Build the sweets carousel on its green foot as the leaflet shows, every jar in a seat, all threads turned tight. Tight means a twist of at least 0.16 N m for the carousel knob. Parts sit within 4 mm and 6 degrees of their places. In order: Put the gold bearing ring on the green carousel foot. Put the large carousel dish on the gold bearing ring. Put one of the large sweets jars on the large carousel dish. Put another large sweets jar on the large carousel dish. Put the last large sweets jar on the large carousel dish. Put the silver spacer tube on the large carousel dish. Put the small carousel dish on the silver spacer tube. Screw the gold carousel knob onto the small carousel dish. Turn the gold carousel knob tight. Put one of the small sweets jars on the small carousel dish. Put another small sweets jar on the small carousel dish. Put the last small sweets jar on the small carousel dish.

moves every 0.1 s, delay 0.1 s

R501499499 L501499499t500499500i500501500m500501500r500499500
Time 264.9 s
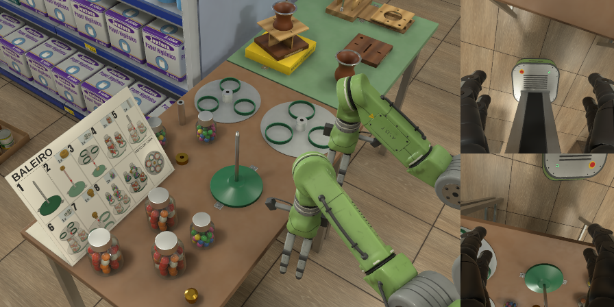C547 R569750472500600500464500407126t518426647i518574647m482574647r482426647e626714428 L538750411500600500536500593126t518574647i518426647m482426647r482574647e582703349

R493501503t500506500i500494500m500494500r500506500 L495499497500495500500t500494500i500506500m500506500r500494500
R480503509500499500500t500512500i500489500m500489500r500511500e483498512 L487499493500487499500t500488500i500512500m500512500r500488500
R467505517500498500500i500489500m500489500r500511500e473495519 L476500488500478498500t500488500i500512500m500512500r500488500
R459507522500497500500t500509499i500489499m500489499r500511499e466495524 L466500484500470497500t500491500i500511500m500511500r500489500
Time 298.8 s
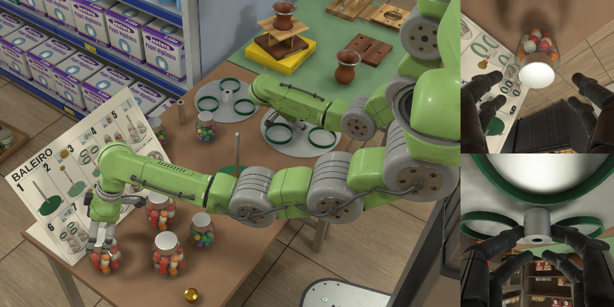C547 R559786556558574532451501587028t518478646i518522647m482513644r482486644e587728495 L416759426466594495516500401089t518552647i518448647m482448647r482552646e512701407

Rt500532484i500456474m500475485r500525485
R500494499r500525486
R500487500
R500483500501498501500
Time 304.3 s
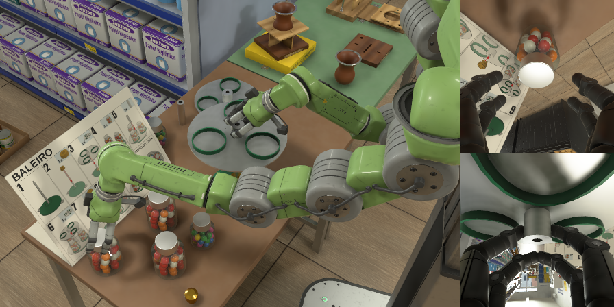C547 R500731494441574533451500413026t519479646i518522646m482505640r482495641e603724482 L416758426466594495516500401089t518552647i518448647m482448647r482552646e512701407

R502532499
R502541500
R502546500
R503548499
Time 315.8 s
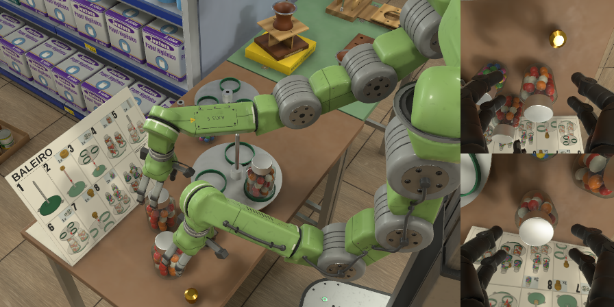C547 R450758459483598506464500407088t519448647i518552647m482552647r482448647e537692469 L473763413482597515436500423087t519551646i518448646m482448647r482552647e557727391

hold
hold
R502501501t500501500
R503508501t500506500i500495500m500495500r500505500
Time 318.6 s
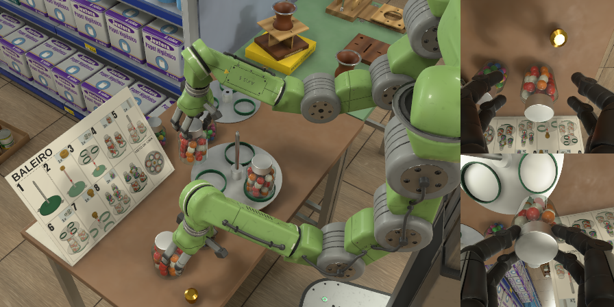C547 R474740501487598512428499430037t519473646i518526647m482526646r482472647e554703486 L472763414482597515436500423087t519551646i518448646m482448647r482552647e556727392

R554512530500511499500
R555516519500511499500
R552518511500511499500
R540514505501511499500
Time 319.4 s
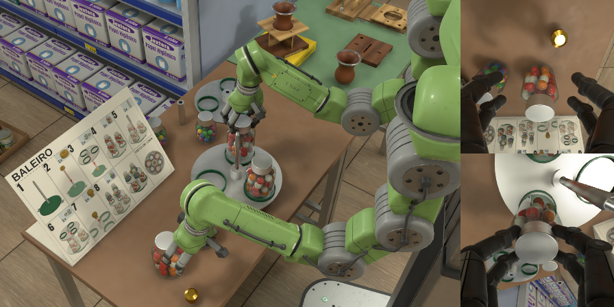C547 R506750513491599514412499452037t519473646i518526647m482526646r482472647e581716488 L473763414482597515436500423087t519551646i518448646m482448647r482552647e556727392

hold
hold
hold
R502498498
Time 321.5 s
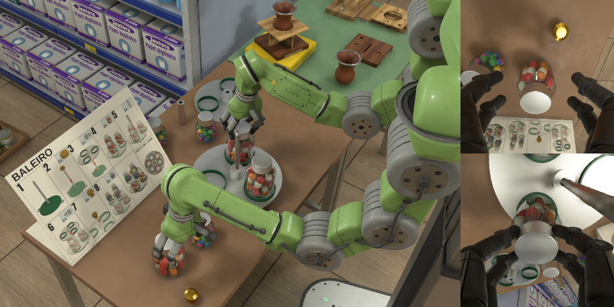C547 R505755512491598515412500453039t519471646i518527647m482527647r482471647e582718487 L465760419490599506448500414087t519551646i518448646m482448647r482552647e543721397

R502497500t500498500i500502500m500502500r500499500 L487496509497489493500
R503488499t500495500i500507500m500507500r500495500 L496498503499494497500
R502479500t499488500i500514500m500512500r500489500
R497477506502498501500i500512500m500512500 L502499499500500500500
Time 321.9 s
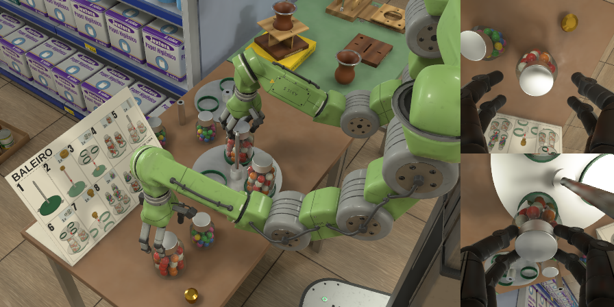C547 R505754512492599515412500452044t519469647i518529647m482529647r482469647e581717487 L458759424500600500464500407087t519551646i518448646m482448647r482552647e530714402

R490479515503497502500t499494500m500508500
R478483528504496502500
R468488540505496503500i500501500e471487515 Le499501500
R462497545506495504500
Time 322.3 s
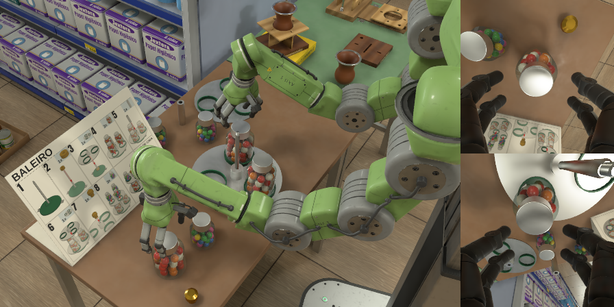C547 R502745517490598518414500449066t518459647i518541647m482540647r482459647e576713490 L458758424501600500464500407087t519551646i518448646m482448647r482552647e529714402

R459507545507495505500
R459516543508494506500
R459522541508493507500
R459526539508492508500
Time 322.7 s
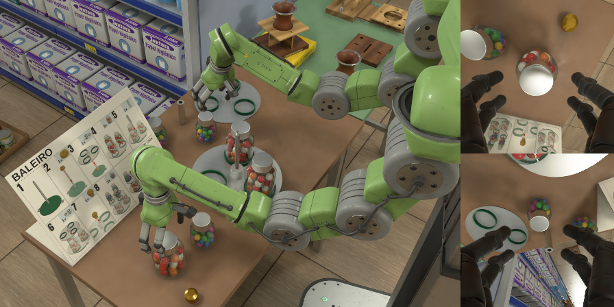C547 R485746536484596525418501443066t518459647i518541647m482541647r482459647e563710497 L458758424500600500464500407087t519551646i518448646m482448647r482552647e530714402

R458527538507491508500
R459526537506490507500
R462523534505490506500
R472517525504491506500
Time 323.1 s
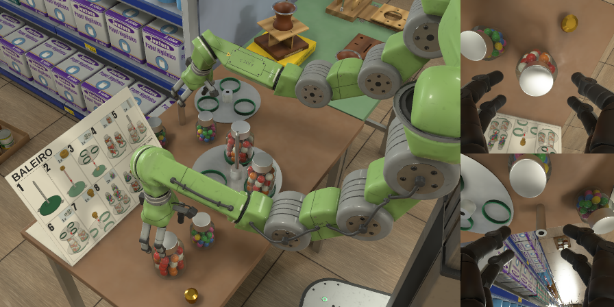C547 R464758555472591532426501432066t518459647i518541647m482541647r482459647e553706505 L458758424500600500464500407087t519551646i518448646m482448647r482552647e530714402

R482510516504492506500
R493504507503495505500 L502498499
hold
R502499499
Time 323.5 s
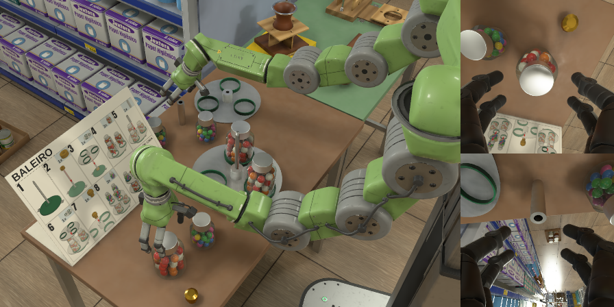C547 R455764564464587533434501425066t518459647i518541647m482541647r482459647e548701510 L458758424501600500464500407087t519551646i518448646m482448647r482552647e530714402

hold
hold
hold
R500500499 L500500499
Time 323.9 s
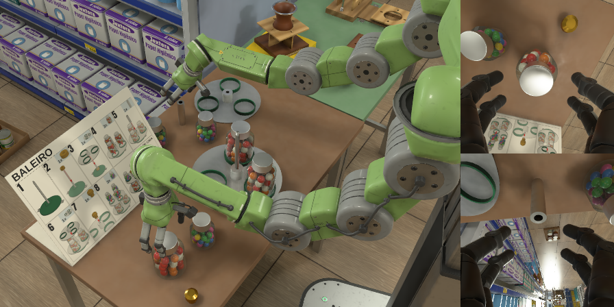C547 R455764564462587533434500425066t518459647i518541647m482541647r482459647e548701510 L458758424501600500464500407087t519551646i518448646m482448647r482552647e530714402

hold
L501500498
R501499499
R501499499
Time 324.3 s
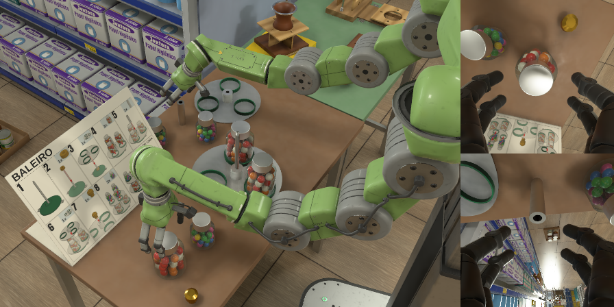C547 R454764564462587533434500425066t518459647i518541647m482541647r482459647e548701510 L458759424501600500464500407087t519551646i518448646m482448647r482552647e530714402

hold
R502496499 L501503500t500491500i500506500m500506500r500495500
R502490499 L502511501500500501500t500486500i500512500m500511500r500490500
L502517501t500487500i500513500m500512500r500489500
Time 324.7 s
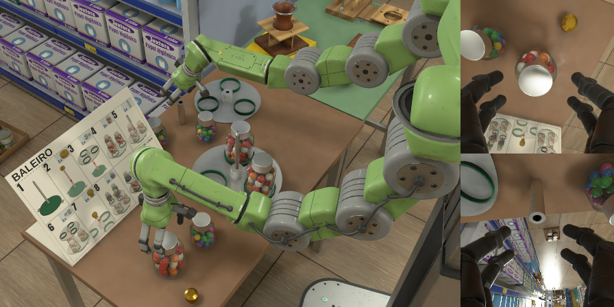C547 R454764564462586533434500425066t518459647i518541647m482541647r482459647e548701510 L458759424501600500464500407085t519550647i518449646m482449647r482551647e530714402

R502501499 L502518500t500493500i500512500m500512500r500489500
R502507499500499499500 L501514499i500512500m500512500r500488500
L501508499t500494500i500512500m500512500r500488500
R501500499 Lt500489500i500512500m500512500r500488500
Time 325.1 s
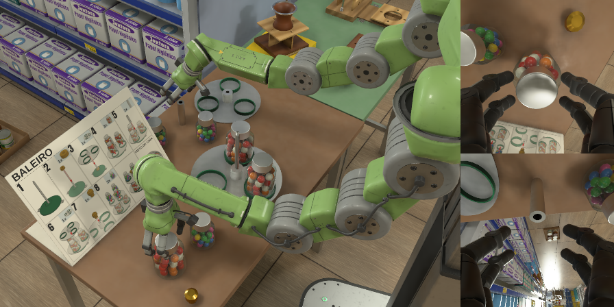C547 R455763564462587533434500425066t518459647i518541647m482541647r482459647e548701510 L458766424500600500464500407060t519538647i518462646m482462647r482540647e531716402

L501500500t500488500i500512500m500512500r500487500
Lt500488500i500499500r500487500
Lt500497499i500504499m500504499r500495499
Lt500491497i500515495m500514495r500486495
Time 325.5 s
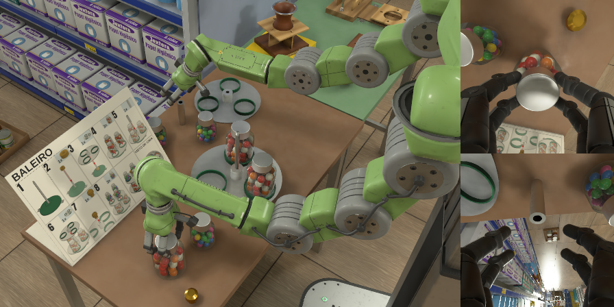C547 R455764564463587533435501424066t518459647i518541647m482541647r482459647e548701510 L458767424500600500464500407041t519528647i518472647m482472647r482528648e531716402

Lt500486495i500527491m500525491r500478491
L501493499t499483494i500528490m500528490r500475490
L501482499i500527491m500526491
L501465503
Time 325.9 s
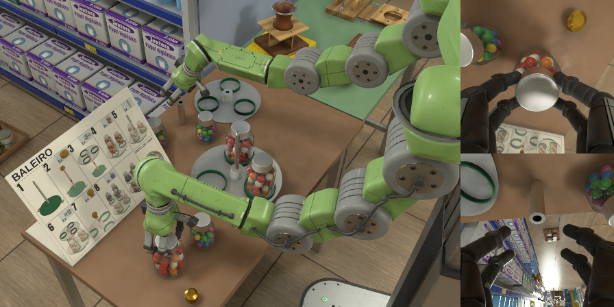C547 R455764564463587533435501424066t518459647i518541647m482541647r482459647e548701510 L458767424500600500464500407038t519527646i518473646m482474646r482526647e531717402

L502448508
L502442518i500526491
L502444532500499499500
L505454544
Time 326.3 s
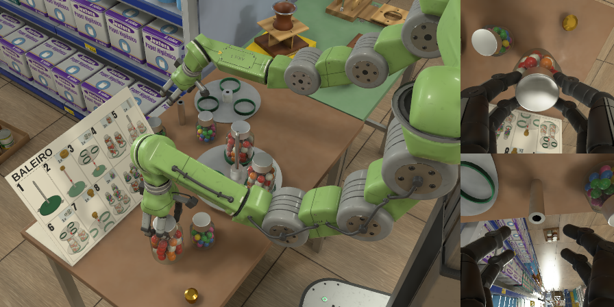C547 R455764563463587533435501424066t518459647i518541647m482541647r482459647e548701510 L458749428499600500464500407038t519527646i518473646m482474646r482526647e528711404

L509464553
L516480557
L523494558500500501500
L529508555501501502500
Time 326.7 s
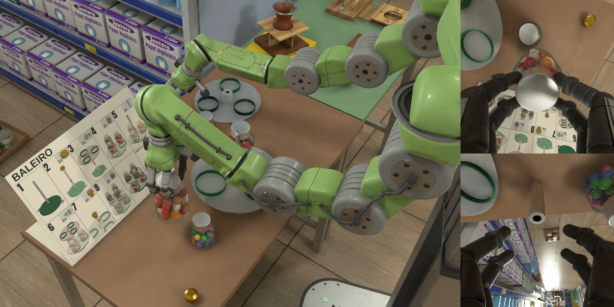C547 R454764564463587533435501424066t518459647i518541647m482541647r482459647e548701510 L462735449500600499465500406038t519527646i518473646m482474646r482526647e526700415

L532516552
L533521547
L532522543
L528520536501500499500
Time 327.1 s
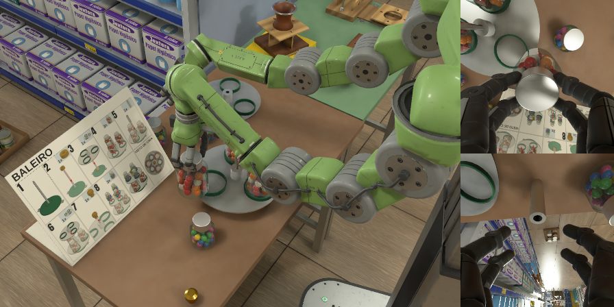C547 R455764564463587533435501424066t518459647i518541647m482541647r482459647e548701510 L474742472499600499464499407038t519527646i518473646m482474646r482526647e531705425

L521514526
L513507514
L506502505
Le500487500
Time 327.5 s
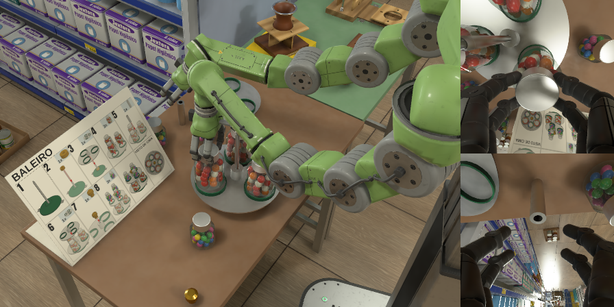C547 R455764564463587533435501424066t518459647i518541647m482541647r482459647e548701510 L483749484500600499464499407038t519527646i518473646m482474646r482526647e535707430

L500498497500500500500
hold
L501497498
hold
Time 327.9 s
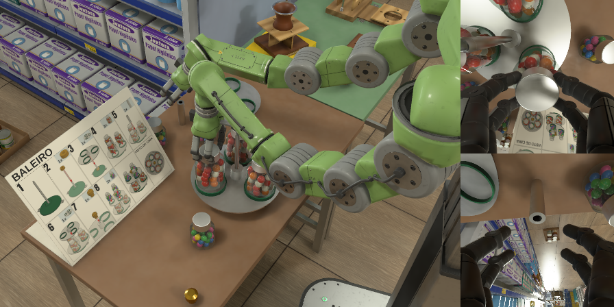C547 R455764564463587533435501424066t518459647i518541647m482541647r482459647e548701510 L483749484500600500464500407038t519527646i518473646m482474646r482526647e535707430

hold
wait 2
R502497498 L501497497
hold
R502497498 L502497498
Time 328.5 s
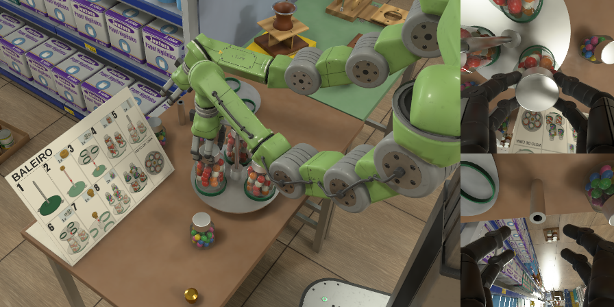C547 R455764564463587533435501424066t518459647i518541647m482541647r482459647e548701510 L483749484500600500464500407038t519527646i518473646m482474646r482526647e536707430

hold
hold
L501500499
L501504499
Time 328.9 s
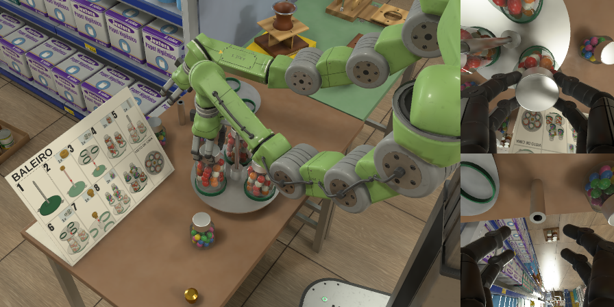C547 R455763564463587533435501424066t518459647i518541647m482541647r482459647e548701510 L484749484500600500464500407038t519527646i518473646m482474646r482526647e536708430

L502507499
L502508499
L501507499
L501506498
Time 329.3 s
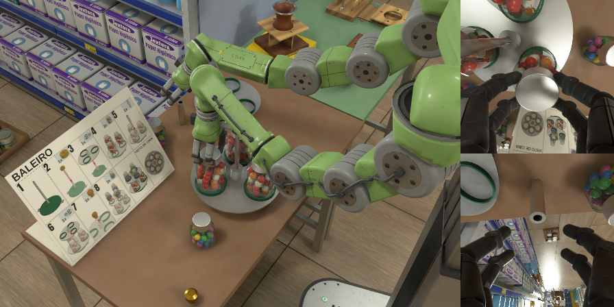C547 R455763564463587533435501424066t518459647i518541647m482541647r482459647e548701510 L484753484500600499464499407038t519527646i518473646m482474646r482526647e536709430

L501503498
hold
hold
R501507498500501501500t500503500i500497500m500497500r500503500 L501499499500501500500t500487496i500519494m500519494r500481494
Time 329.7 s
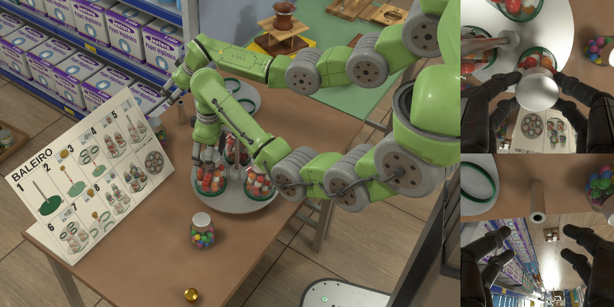C547 R455763564463587533435501424066t518459647i518541647m482541647r482459647e548701510 L484755484500600500464499407038t519527646i518473646m482474646r482526647e536709429

R500516499t500508500i500492500m500492500r500508500 Lt500496499i500507499m500507499r500493499
R501519499t500512500i500488500m500488500r500512500 L501499498t500501500i500499500m500499500r500501500
R501516499t500512500i500488500m500488500r500512500 L501499498500499500500t500501500r500501500
R502511498t500512500i500487500m500488500r500513500 Lt500501500i500498500m500498500r500501500
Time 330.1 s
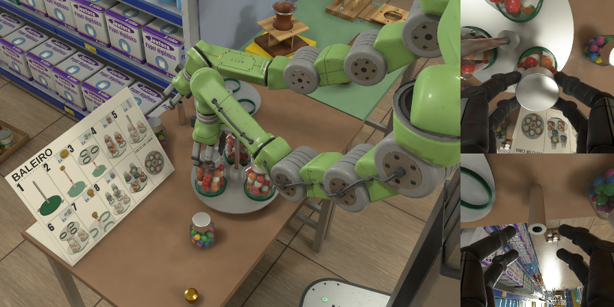C547 R455770564463587533434500425049t518468647i518533647m482533647r482467647e547701510 L484755484500600500464499407041t519529647i518471647m482472647r482528647e536709430

R501504498t500512500i500487500m500488500r500513500 L501497498t500502500i500498500m500498500r500502500
Rt500512500i500487500m500488500r500513500 L501489498501500500500t500505500i500495500m500494500r500506500
Rt500503499i500496498m500496499r500505498 L501480498501499500500t499512500i500488500m500487500r500513500
Rt500507498i500489496m500489497r500511496 L501477494500492500500t499510500i500490500m500489500
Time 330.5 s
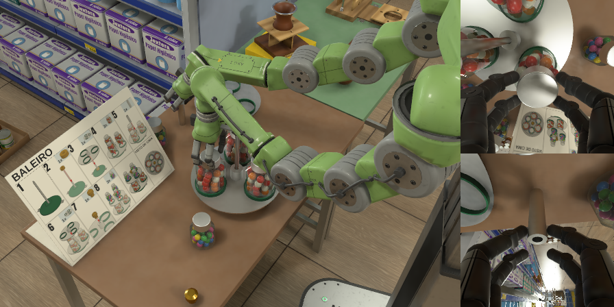C547 R454773564462587533434500425021t518482647i518519647m482519647r482481647e547700510 L484752484500600500465500406048t519532647i518468647m482468647r482532647e536709429

Rt500501500i500498500m500496500r500503500 L500479486500485500500r500507500
Rt500505499i500493499m500494499r500506499 L497483471500478500500t500502500
Rt500510497i500486496m500490497r500510497e498498501 L495488455500473500500e503502476
Rt500514494i500479491m500484492r500517492e498499501 L494497443500468501500e508503468
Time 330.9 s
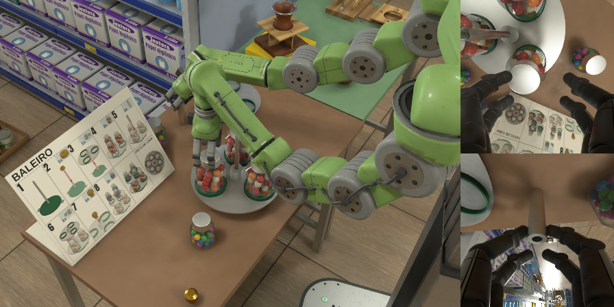C547 R454773564462587533434500425019t518483647i518517647m482513646r482487646e547700510 L483744476499600501489501401065t518541647i518460647m482459647r482541647e536708427

R502497498e498499501 L494506437499466500500e511504465
R502489498t500515494i500479491m500490496r500510496e498499501 L495517438499465500500e512508467
R502479497 L495525441499465500500
R504472489500499500500 L496531443499468500500
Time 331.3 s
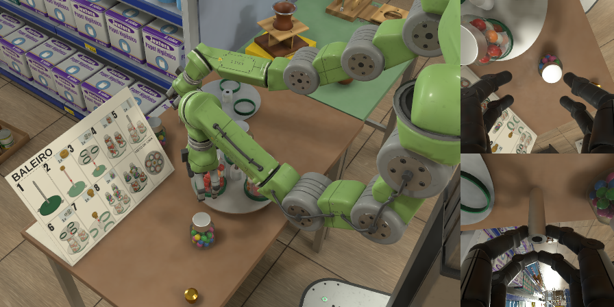C547 R455770563462587533434500425017t518484646i518516646m482506643r482495642e547701510 L480748451498600500538501407065t518541647i518459647m482459647r482541647e541711412

R508467479500497500500 L496533445499472499500
R512459470 L495534446500477499500
R515452465500498500500t500513495i500481492m500493496r500507496 L495534446500480500500
R516450462499498499500i500482493m500494497r500506497 L495533446500482500500
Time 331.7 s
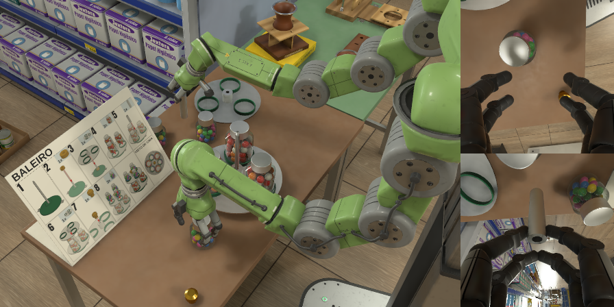C547 R458755554461586532436500423017t518484646i518516646m482506643r482495643e553708505 L477763428500600500570500429065t518541647i518459647m482459647r482541647e546720401

R518450462499497499500t500512495 L495532446500483500500
R520450462500495500500t500512496i500483494m500495498 L495530450500483500500
R522451463500494500500 L496527457500482500500
R524453463500493499500i500482493m500494497 L497518470500484500500
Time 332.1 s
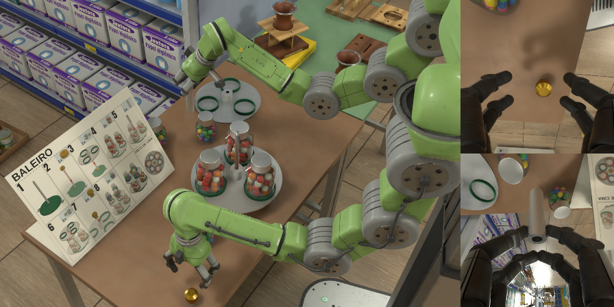C547 R466734538458586530441499419017t518484646i518517646m482507643r482495643e559712498 L475776406501600501587500450065t518541647i518459647m482459647r482541647e550725393

R527455463500492499500i500483494m500495498r500505498 L498509484499487501500
R531459462500490499500t500510496i500485494m500496498r500503499 L500503494499493501500
R534464460500490500500t500509496i500486495m500498499r500502499
R537473456500491500500t500508497i500488496m500499500r500501500
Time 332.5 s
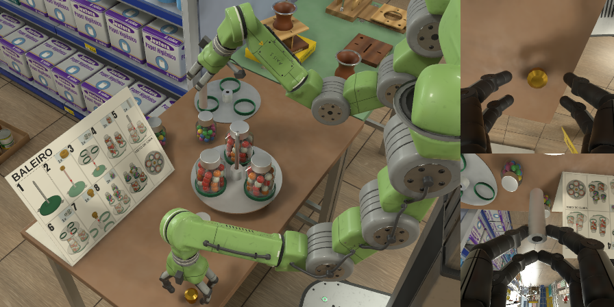C547 R478716521455586524452500412017t518484647i518517647m482507643r482494643e563711493 L473780399500600500593500464065t518541647i518459647m482459647r482541647e550726391

R539482453499493499500m500499500
R538493453499495498500
R535501456499496498500
R527505466500497498500
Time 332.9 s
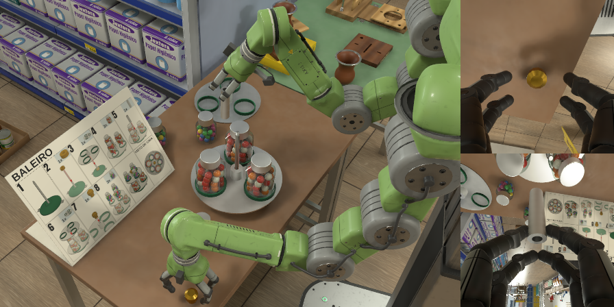C547 R493710501452586520461499408017t518483647i518517647m482508644r482494644e574712486 L474780400500600500593500464065t518541647i518459647m482459647r482541647e550726391

R518505478500497498500i500489496m500499500r500501500
R509504490t500507498
R504502497m500500499r500500499
hold
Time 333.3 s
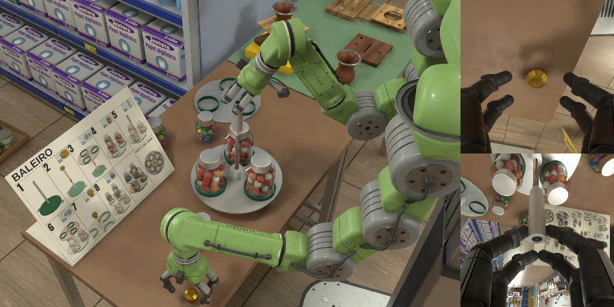C547 R499711493453586518464500407018t518483647i518517647m482508644r482493644e581714482 L474780400500600500593500464065t518541647i518459647m482459647r482541647e550726391

Rt500507498i500491497m500501500r500499500
hold
Rt500508497i500489496m500499500r500501500
R501499501r500501500
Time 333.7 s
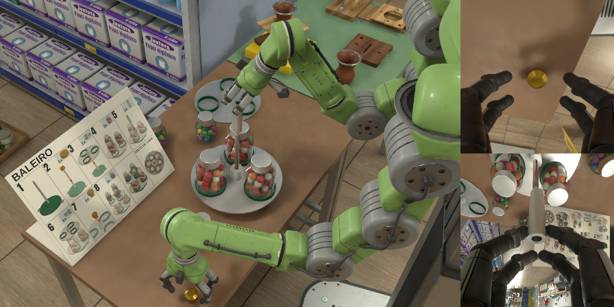C547 R500712493453587518464500407018t518483647i518517647m482509644r482493644e582714482 L474780400500600500593500464065t518541647i518459647m482459647r482541647e550726391

R501500502t500507497i500490497m500499500 L501499501
R501500501i500491497m500501500r500499500
Rt500506498
hold
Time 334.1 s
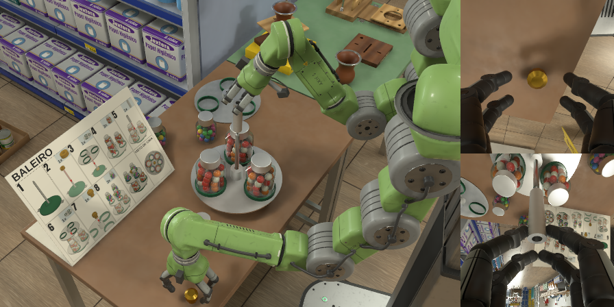C547 R499712493453587518464500407018t518483647i518517647m482508644r482493644e582714482 L474780400500600500593500464065t518541647i518459647m482459647r482541647e550726391

Rt500508497i500489496m500499500r500501500
R502500500t500509496i500487495m500497499r500503499
R502502500
R501506500t500509497
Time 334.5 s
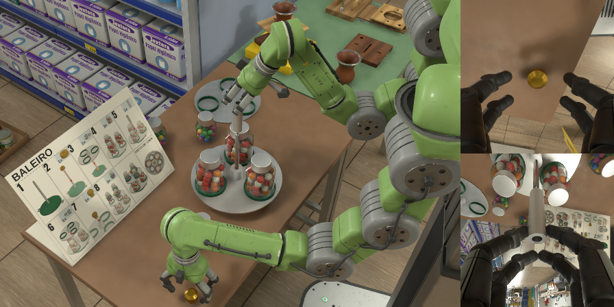C547 R500712493453587518464500407017t518484647i518517647m482508644r482493643e582714482 L474780400500600500593500464065t518541647i518459647m482459647r482541647e550726391

R501510500m500497499e505505500
R501513500t500510496i500485494m500496498r500504498e508505501
R502514500i500486495
R502519500t500509496i500487495m500498499r500502499
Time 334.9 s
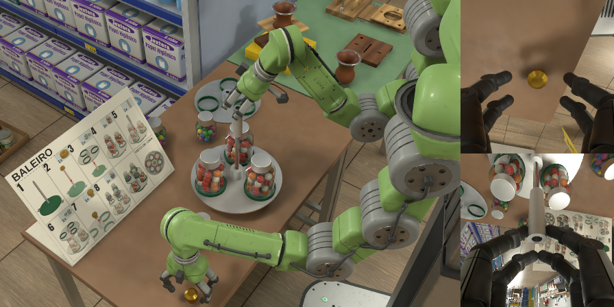C547 R499716493454587518464500407017t518483647i518517647m482507643r482494643e584716482 L473780400500600500593500464065t518541647i518459647m482459647r482541647e550726391

R501529500t500509497
R501539500
R501545500t500510496i500485494m500496498r500504498
R502547500
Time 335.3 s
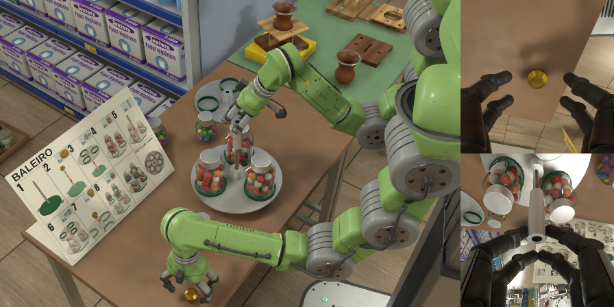C547 R499729493454587518464500407017t518483647i518517647m482507643r482494643e589722482 L474780400500600500593500464065t518541647i518459647m482459647r482541647e550726391

R502545500m500497499r500504499
R502537500r500503499
R502526500
R502514500
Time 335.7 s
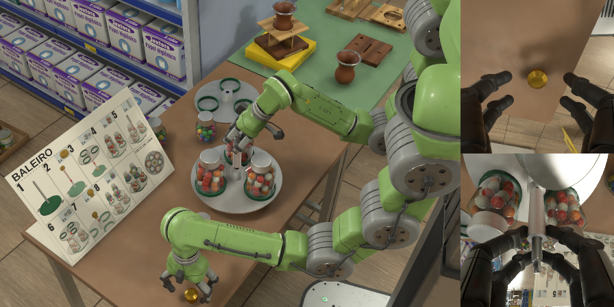C547 R499747493454587518464500407017t518484647i518517647m482507643r482494643e598727482 L474780400500600500593500464065t518541647i518459647m482459647r482541647e550726391

hold
R501500500
hold
hold
R501500500500500501500t500505498i500493497m500498499r500502499 L502494500t500498500i500502500m500502500r500498500
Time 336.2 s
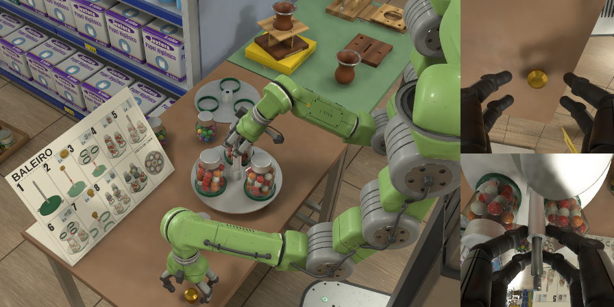C547 R499751493453587518464500407017t518484647i518517647m482507643r482494643e599728482 L474780400500600500593500464065t518541647i518459647m482459647r482541647e550726391

Rt500501500i500499500m500499500r500501500 L502489500t500493499i500509499m500509499r500491499
R502500500500500502500t500499500i500501500m500501500r500499500 L501496500t500498500i500502500m500502500r500498500
Rt500498500i500501500m500502500r500498500 L501506500500499500500t500493499i500510499m500510499r500490498
R502500500501500502500t500498500i500502500m500503500r500497500 L501507500t500502500i500497500m500497500r500503500
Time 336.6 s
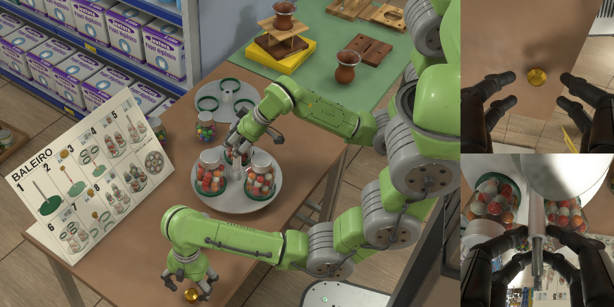C547 R500751493452586518464499407020t518482647i518518647m482508644r482493643e600728482 L474779400500600500593500464057t518537646i518464646m482464647r482536647e550726391

R501499500t500497500i500503500m500503500r500497500
R501499500501500502500t500492500i500508500m500512502r500487502
R502497499t500487500i500513500m500519503r500480503
R507490498t500484500i500516500m500523503r500475503 Lm500499500
